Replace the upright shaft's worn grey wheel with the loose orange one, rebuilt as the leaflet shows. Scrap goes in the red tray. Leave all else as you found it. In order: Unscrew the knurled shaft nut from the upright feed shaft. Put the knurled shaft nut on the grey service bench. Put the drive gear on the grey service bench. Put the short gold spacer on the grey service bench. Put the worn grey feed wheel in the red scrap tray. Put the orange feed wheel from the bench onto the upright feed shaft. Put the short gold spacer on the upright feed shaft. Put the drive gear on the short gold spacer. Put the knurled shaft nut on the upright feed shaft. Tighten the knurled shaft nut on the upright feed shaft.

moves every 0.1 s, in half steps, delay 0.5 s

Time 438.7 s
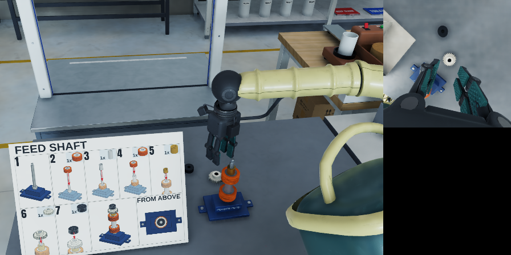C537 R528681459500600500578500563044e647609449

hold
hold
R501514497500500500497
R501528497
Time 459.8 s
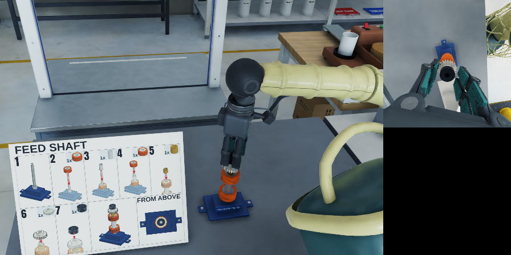C537 R533656432500600500465500406037e650619452

R499500498500606500500
R499500498500604500500
R499500498500604500500e503482491
R499500498500604500500
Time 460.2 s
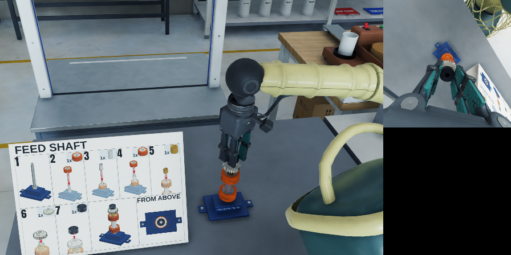C537 R533656432500600500416500445029e651615450

R499500498500604500500e503482491
R499500498501604502500
R497500499500606500500e502480489
R497500499500606500500
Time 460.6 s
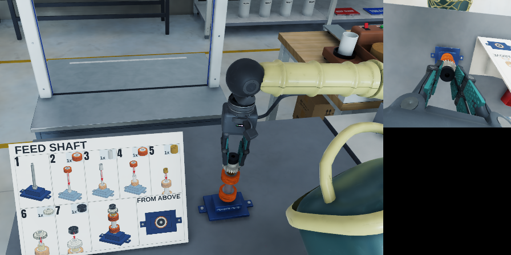C537 R533656432500600500401500511029e651612448

R497500499501604502500e504480488
R497500499501604502500
R497500499500604500500e503476486
R497500499500604500500
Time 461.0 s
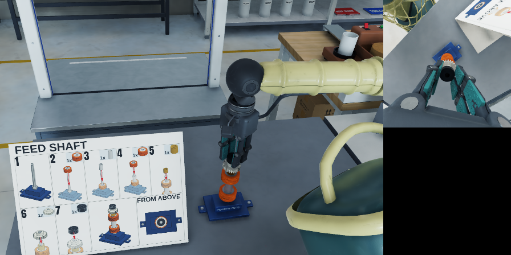C537 R533656432500600500445500584029e652607446

R497500499501604502500e502476484
R497500499501604502500
R498500501500606500500e501472483
R498500501500606500500
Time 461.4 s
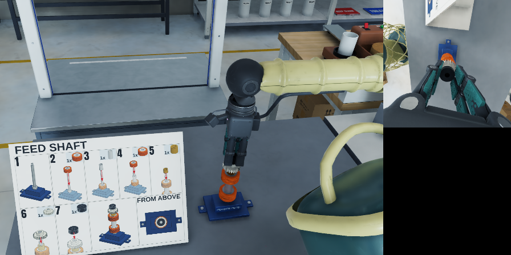C537 R533656432500600500521500598029e653602443

R498500501501606502500e500468478
R498500501501608502500
R498500501500610500500e500464474
R498500501500610500500
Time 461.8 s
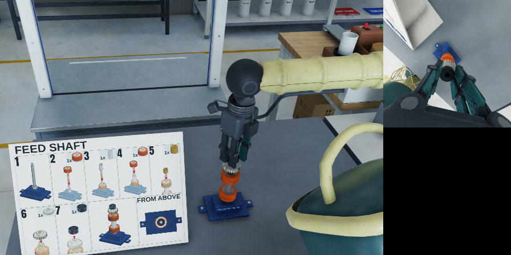C537 R533656432500600500578500562029e653598440

R498500501501610502500e496460469
R498500501501602502500
R498500501500564500500
hold
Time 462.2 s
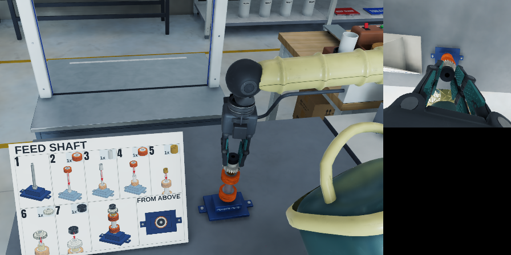C537 R533656432500600500599500486029e653590435

hold
hold
R500500500500492500514e503510508
R500500500500478500500e503516512
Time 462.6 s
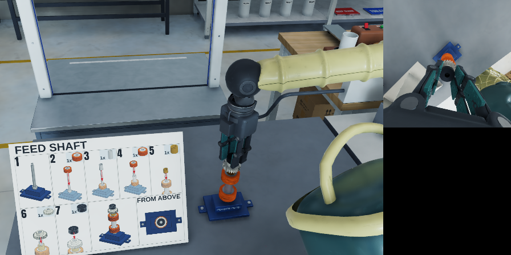C537 R533656432500600500559500419029e652582428

R500500500500442500500
R499498498502408499500e505538530
R499498498502394499500
R498502501500392500500e504542531
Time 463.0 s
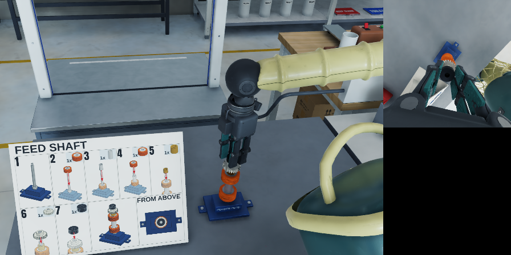C537 R533656432500600500551500414029e652581428

R500500500500390500500
R500500500500390500500e500538526
R499500498500392500500
R499500498500394500500e498536523
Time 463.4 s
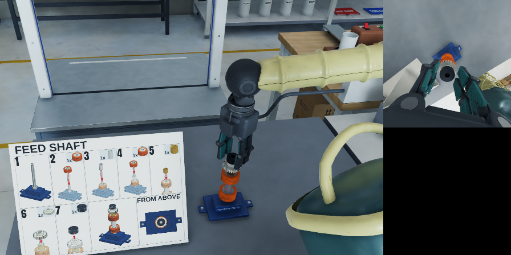C537 R533656432500600500586500449043e653587433

R499500498502396499500
R500500500501396497500
R500500500499396498500e497526517
R499500498500396500500
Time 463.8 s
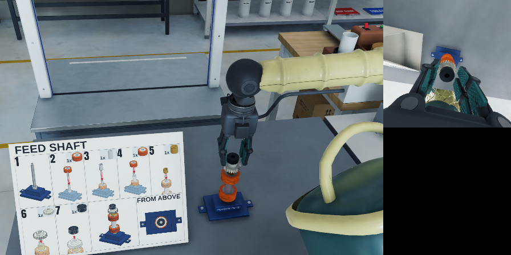C537 R533656432500600500598500519043e653594437

R500502500500396500500e497530517
R499500498500396500500
R497500499500396500500
R499498498502396499500e496522515
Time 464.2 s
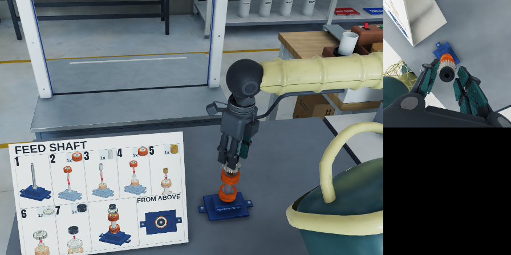C537 R533656432500600500556499583043e653600441

R499500498502396499500
R500500500500396500500
R500500500500396500500e498522511
R500500500500396500500
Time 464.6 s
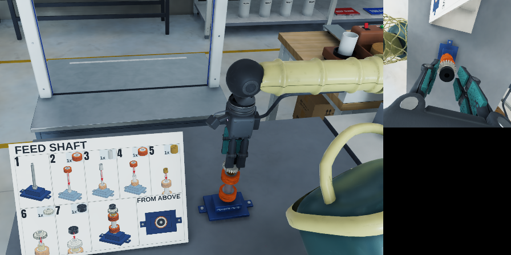C537 R533656432500600500480500598043e653606445

R499500498502396499500e493522512
R499500498502396499500
R499500498499396498500
R500498500499394498500
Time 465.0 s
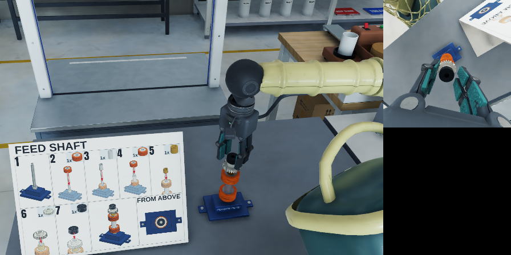C537 R533656432500600500412500547043e652612448

R500500500500394500500e495522511
R499500498500396500500
R499500498500404500500
R499500498500440500500
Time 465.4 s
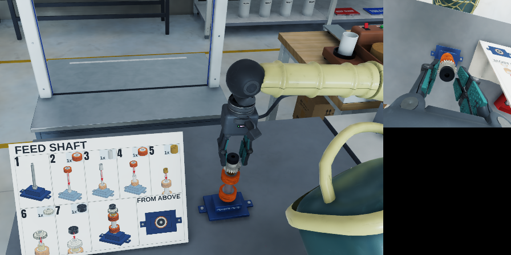C537 R533656432500600501402500480043e651615450

R500500500500478500500
hold
hold
R499500498500508500477
